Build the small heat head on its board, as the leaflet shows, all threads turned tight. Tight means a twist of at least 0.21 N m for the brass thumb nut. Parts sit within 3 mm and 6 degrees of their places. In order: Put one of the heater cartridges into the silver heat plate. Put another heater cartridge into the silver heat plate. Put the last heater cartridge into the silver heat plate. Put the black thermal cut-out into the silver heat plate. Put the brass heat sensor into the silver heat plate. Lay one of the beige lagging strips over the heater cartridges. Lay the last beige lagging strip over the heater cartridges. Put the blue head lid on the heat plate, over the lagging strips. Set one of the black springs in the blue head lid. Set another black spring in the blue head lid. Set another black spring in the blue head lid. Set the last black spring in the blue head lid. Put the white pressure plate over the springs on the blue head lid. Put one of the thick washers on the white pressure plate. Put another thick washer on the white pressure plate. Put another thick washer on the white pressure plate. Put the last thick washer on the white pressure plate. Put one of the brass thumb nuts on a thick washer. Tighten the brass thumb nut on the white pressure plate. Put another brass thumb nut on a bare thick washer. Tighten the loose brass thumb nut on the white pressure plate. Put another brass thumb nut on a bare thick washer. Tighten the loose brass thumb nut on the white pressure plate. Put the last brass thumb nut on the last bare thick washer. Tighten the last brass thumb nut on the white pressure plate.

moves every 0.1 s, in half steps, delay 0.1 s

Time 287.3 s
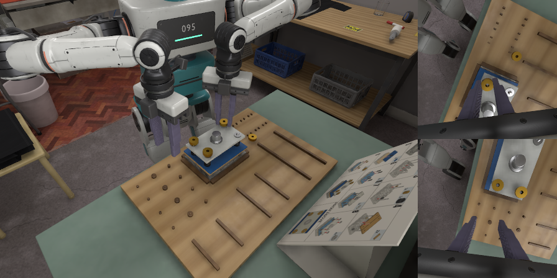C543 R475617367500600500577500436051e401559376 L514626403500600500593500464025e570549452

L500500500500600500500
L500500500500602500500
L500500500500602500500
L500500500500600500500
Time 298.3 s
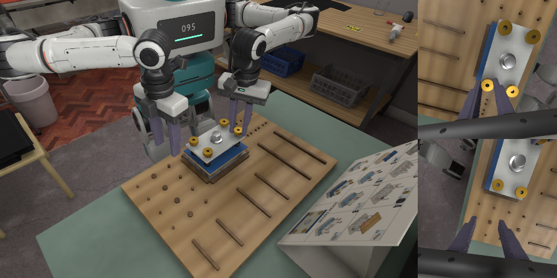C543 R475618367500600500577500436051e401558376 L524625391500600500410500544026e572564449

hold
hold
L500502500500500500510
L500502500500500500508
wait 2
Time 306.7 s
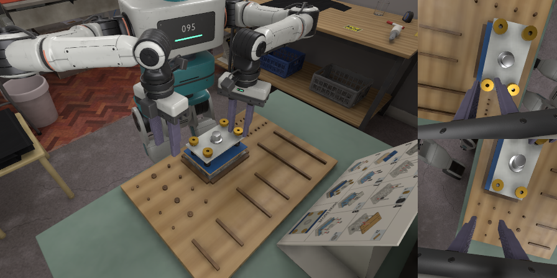C543 R475617367500600500577500436051e401558376 L524625391500600500408500538034e572564449

L500500500500392500500e498484502
L500500500500392500500
L500500500500390500500
L500500502500390500500
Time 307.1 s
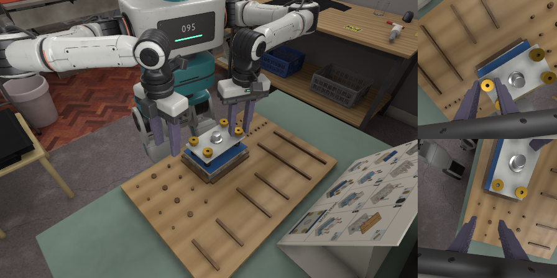C543 R475618367500600500577500436051e401558376 L524625391500600500405500469034e572561449

L500500500500392500500
L500500500500392500500
L500500500500390500500
L500500500500390500500
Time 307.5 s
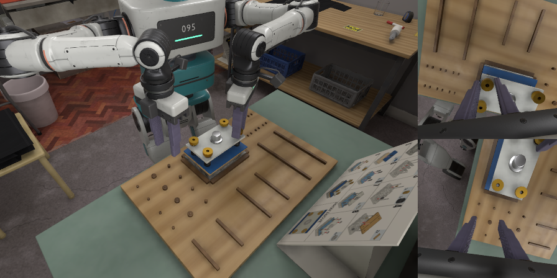C543 R475617367500600500577500436051e401558376 L524625392500600500470500405034e572560450

L500500500500392500500e498482504
L500500500498392500500
L500500500498392500500
L500500500500390500500
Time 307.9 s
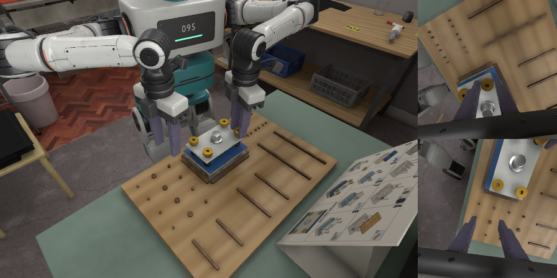C543 R475617367500600500577500436051e401558376 L524625391500600500541500409034e571556450

L500500500500390500500
L500500500500392500500
L500498500500392500500e494478503
L500498500500392500500
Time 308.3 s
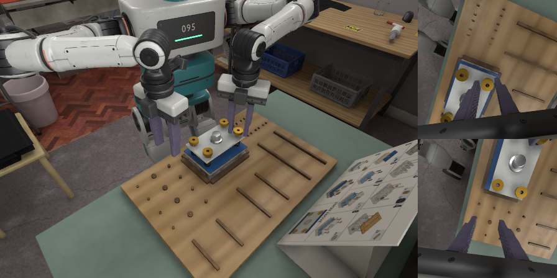C543 R475617367500600500577500436051e401558376 L524625392500600500598500479034e570554451

L500500500500392500500
L500502500498390500500
L500500500500390500500
L500498500500392500500
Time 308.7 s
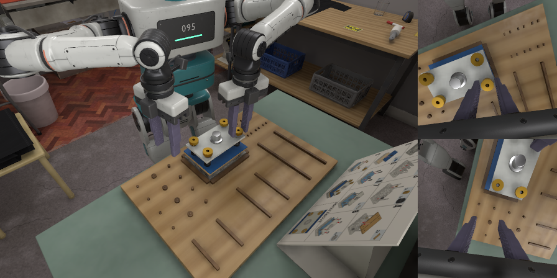C543 R475618367500600500577500436051e401558376 L524625391500600500587500550034e569549452

L500500500500392500500
L500500500500392500500e485474504
L500500500500390500500
L500500500500390500500
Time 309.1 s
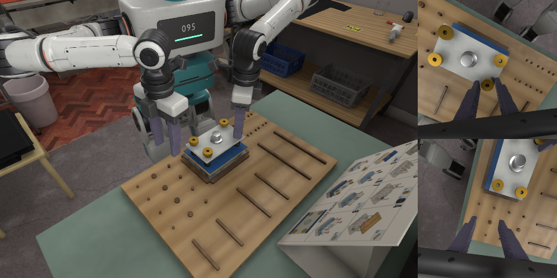C543 R475618367500600500577500436051e401558376 L524625392500600500521500598034e567544452

L500500500500400500500
L500500500500438500500
L500500500500478500500
hold
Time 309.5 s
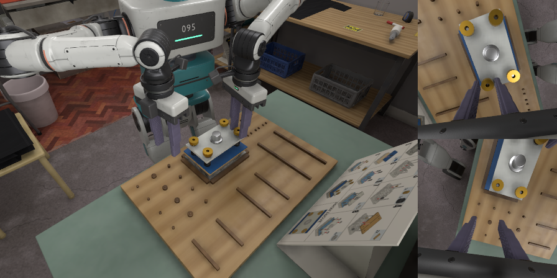C543 R475617367500600500577500436051e401558376 L524625391500600500448500585034e564540453

L500500500500502500488
hold
hold
hold
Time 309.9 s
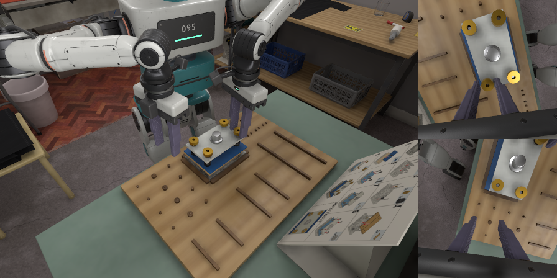C543 R475617367500600500577500436051e401558376 L524625391500600500444500583034e564540453

hold
hold
L500500500500506500495
L500500500500546500500
L500500500500588500500
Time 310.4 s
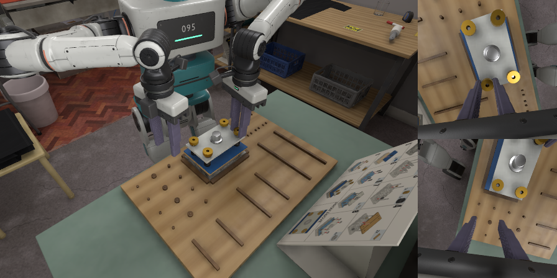C543 R475617367500600500577500436051e401558376 L524625392500600500445500584027e564540453

L500500500500606500500
L500500500500608500500
L500500500500608500500
L500500500500608500500
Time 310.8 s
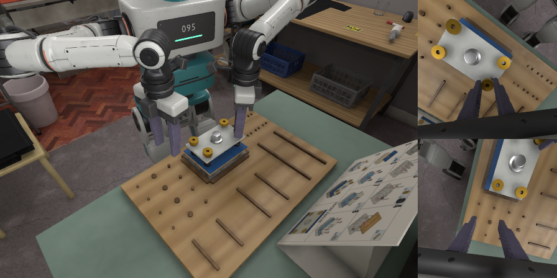C543 R475617367500600500577500436051e401558376 L524625392500600500517500599027e567545452

L500500500500608500500
L500500500500610500500
L500500500500610500500e503514494
L500500500500608500500
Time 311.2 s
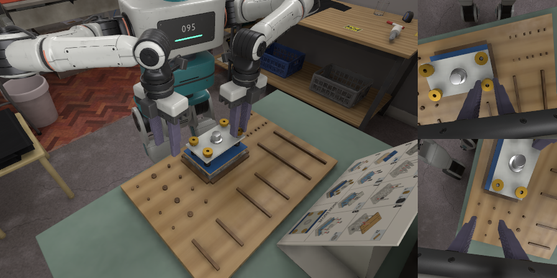C543 R475617367500600500577500436051e401558376 L524625392500600500585500553027e569550451

L500500500500608500500
L500500500500608500500
L500500500500610500500
L500500500500610500500
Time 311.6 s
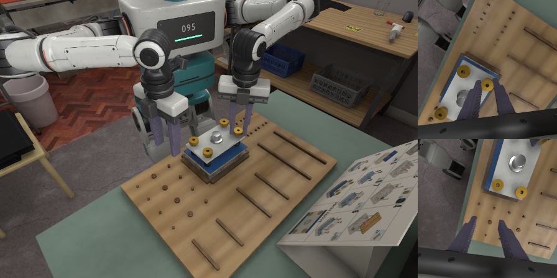C543 R475618367500600500577500436051e401558376 L524625392500600500596500474027e571554451

L500500500500608500500
L500500500500608500500
L500500500500608500500e500508498
L500500500500608500500
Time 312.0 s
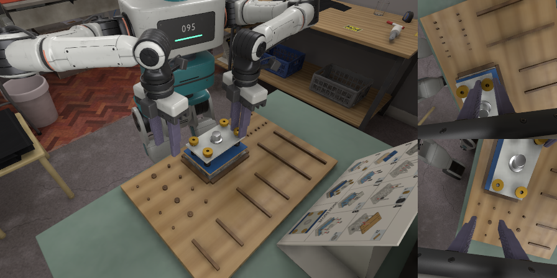C543 R475618367500600500577500436051e401558376 L524625392500600500545500411027e571558450

L500500500500610500500
L500500500500610500500
L500500500500608500500
L500500500500608500500
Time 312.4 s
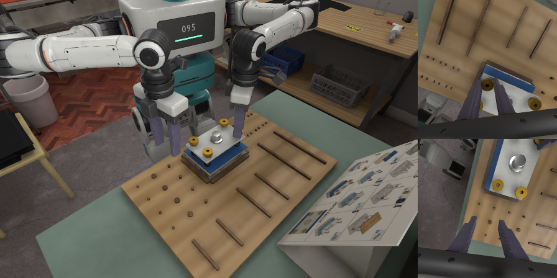C543 R475617367500600500577500436051e401558376 L524625392500600500464500407027e572560450

L500500500500610500500
L500500500500610500500
L500500500500608500500e498500498
L500500500500608500500
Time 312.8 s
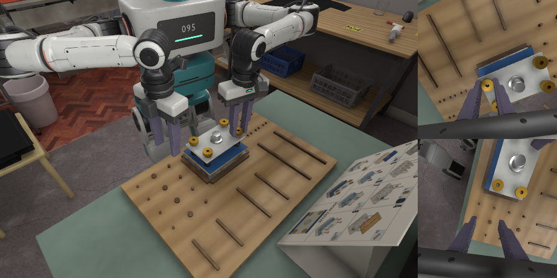C543 R475617367500600500577500436051e401558376 L524625392500600500407500464027e572563449

L500500500500608500500
L500500500500602500500
L500500500500564500500
hold
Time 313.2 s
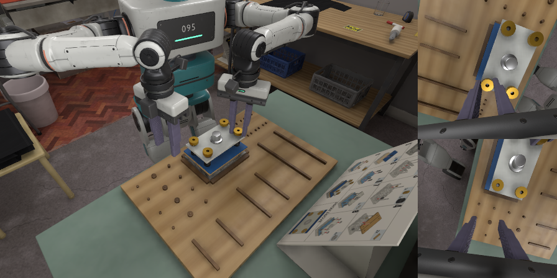C543 R475618367500600500577500436051e401558376 L524625392500600500409500542027e572564449

hold
hold
L500500500500500500510
L500500500500500500507
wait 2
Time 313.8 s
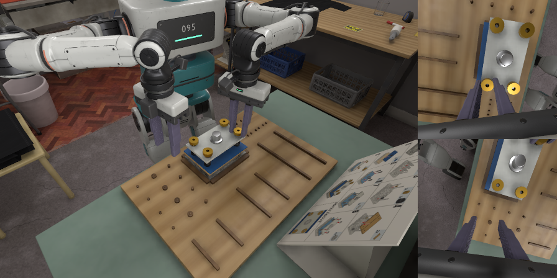C543 R475617367500600500577500436051e401558376 L524625392500600500414500551027e572564449

hold
hold
L500500500500476500500
L500500500500432500500
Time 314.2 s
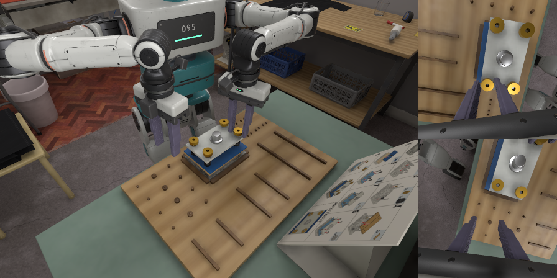C543 R475617367500600500577500436051e401558376 L524625392500600500414500551034e572564449

L500500500500400500500
L500500500500392500500
L500500500500392500500
L500500500500392500500
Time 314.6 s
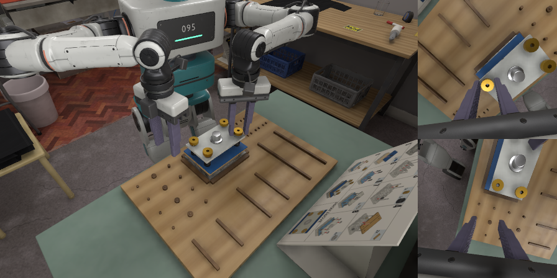C543 R475617367500600500577500436051e401558376 L524626391500600500401500488034e572563449

L500500500500392500500e498484502
L500500500500390500500
L500498500500390500500
L500500500500392500500
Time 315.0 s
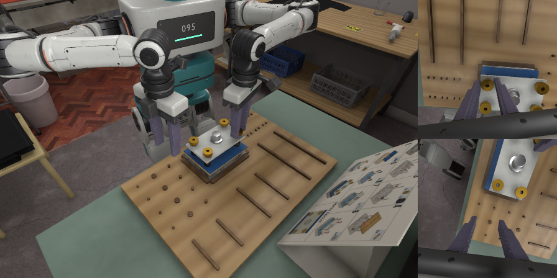C543 R475617367500600500577500436051e401558376 L524626392501600500452501413034e572560449

L500500500498392500500
L500500500498392500500
L500500500500392502500
L500500500500392502500e498482504
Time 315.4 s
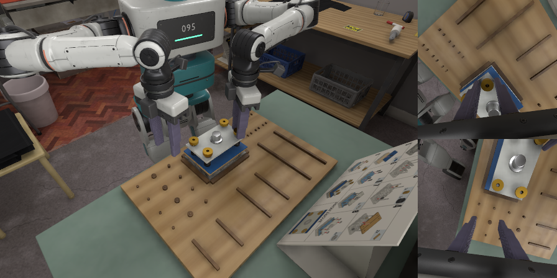C543 R475617367500600500577500436051e401558376 L524626392501600500522500402034e571558450

L500500500500390500500
L498498500500392500500
L500500500500392500500
L502500500500392500500
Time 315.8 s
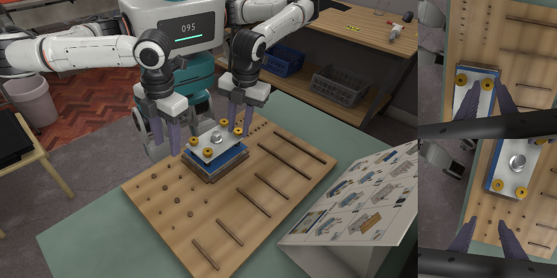C543 R475617367500600500577500436051e401558376 L524625391500600500591500460034e571555450

L500500500500392500500
L498500500500390500500
L500500500500390498500e490476503
L500498500500392498500
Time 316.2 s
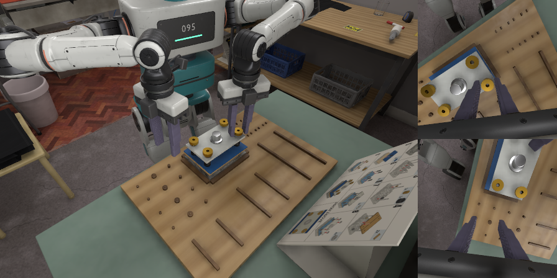C543 R475617367500600500577500436051e401558376 L524626392500600500591500541034e570552451

L500500500500392500500
L500500500498392500500
L500500500500392500500
L500500500500392500500
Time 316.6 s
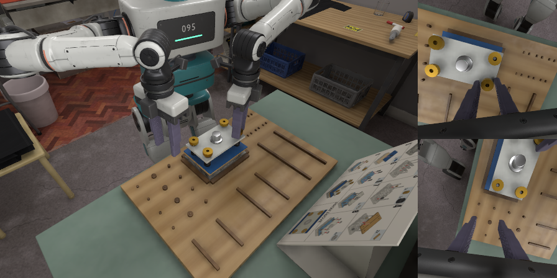C543 R475617367500600500577500436051e401558376 L524625391500600500531500595034e568547452

L500500500500392500500
L500500500500392500500e483472504
L500500500500416500500
L500498500500460500500
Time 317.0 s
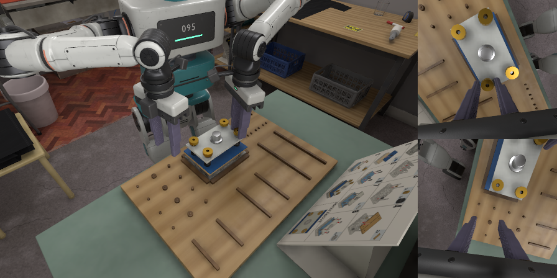C543 R475617367500600500577500436051e401558376 L524626391500600500453500588034e565542453

hold
hold
L500500500500500500489
hold
hold
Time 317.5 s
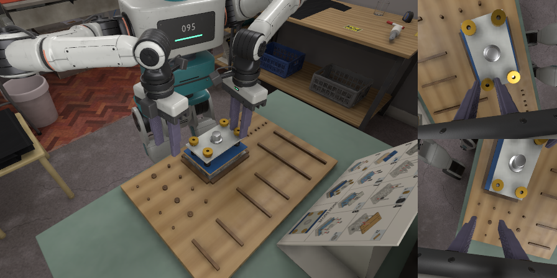C543 R475617367500600500577500436051e401558376 L524625392500600500445500583034e564541453

hold
hold
hold
L500502500500526500495
L500502500500570500500
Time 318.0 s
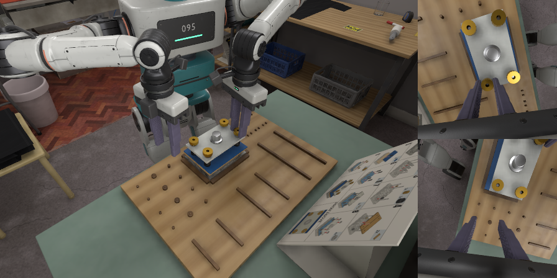C543 R475617367500600500577500436051e401558376 L524625392500600500444500583027e564541453

L500502500500600500500
L500502500500608500500
L500502500500608500500
L500502500500610500500
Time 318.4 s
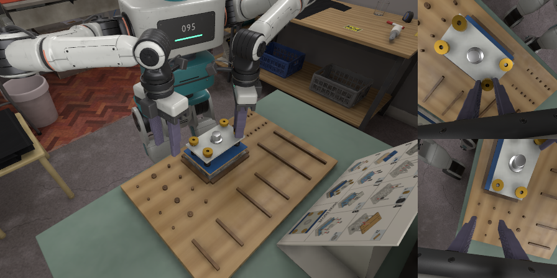C543 R475617367500600500577500436051e401558376 L524625392500600500497500600027e567545452

L500502500500610500500
L500502500500608500500
L500502500502608500500
L500502500502610500500
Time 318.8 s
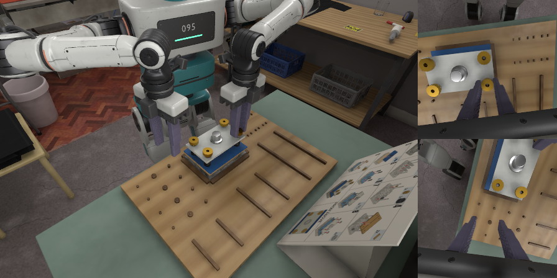C543 R475617367500600500577500436051e401558376 L524625392500600500579500562027e569550451

L500502500500610500500
L500502500500608500500
L500502500500608500500e504512499
L500502500502608500500
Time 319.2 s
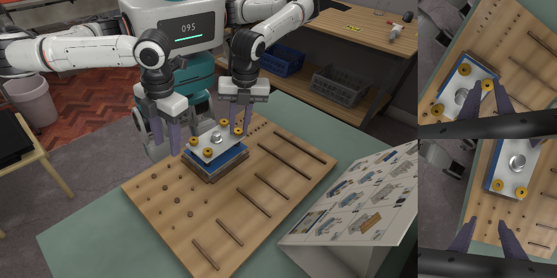C543 R475617367500600500577500436051e401558376 L524625392501600500600499493027e570554451

L500502500502610500500
L500502500500610500500
L500502500500608502500
L500500500502608500500
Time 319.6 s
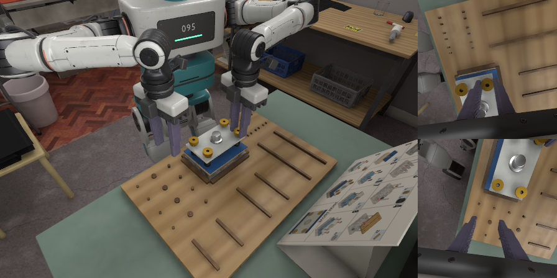C543 R475617367500600500577500436051e401558376 L524625392501600500553499415027e571557450

L500500500500610500500
L500500500500610500500e500506498
L500500500500608500500
L500500500500608500500
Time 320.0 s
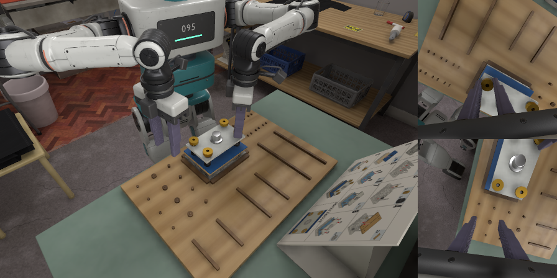C543 R475617367500600500577500436051e401558376 L524626392500600500473500404026e572560450

L500500500500610500500
L500500500500610500500
L500500500500608500500
L500500500500608500500
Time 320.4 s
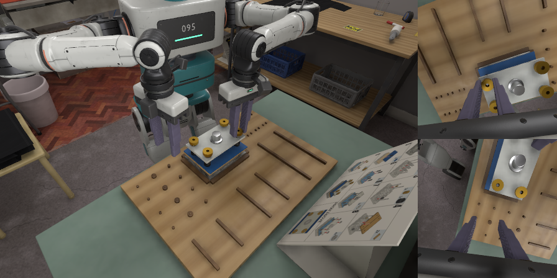C543 R475617367500600500577500436051e401558376 L524626391500600500411500455026e572563449

L500500500500608500500
L500500500500610500500
L500500500500584500500
L500500500500540500500
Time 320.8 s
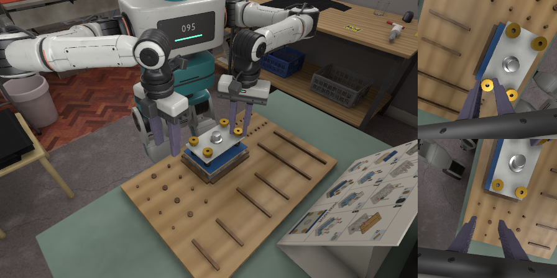C543 R475617367500600500577500436051e401558376 L524626391500600500403500526026e572565449

hold
hold
L500500500500500500510
L500500500500500500508
